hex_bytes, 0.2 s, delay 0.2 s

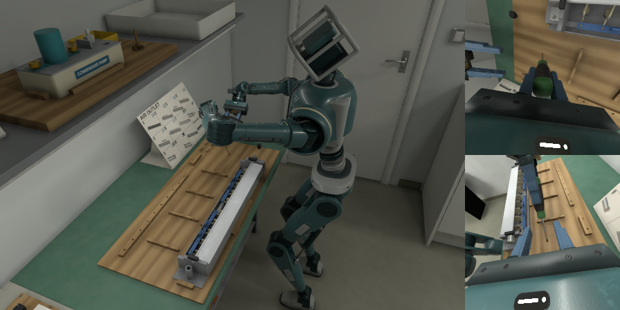R -37 812 1395, -32 50 -81, -93 0 37, 44. L -74 819 1294, 19 90 40, -40 44 -80, 29. Base. Camera 1828, -2 58 82, 100 3 0

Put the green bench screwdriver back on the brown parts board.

80080080080080080098D7F9809807800800800FFF800800800
